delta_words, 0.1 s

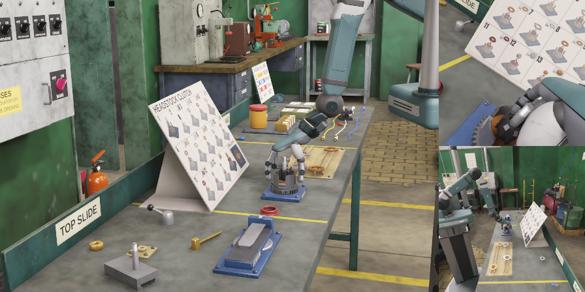R 169 497 1562, -6 98 -21, -96 0 28, 51, tips 15 2 124, 15 91 125, 6 43 72. Base. Camera 543, -1 25 97, 100 2 0

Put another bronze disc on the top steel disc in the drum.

R up 11 tipaway 0t500500500i500500500m500500503 B500500500
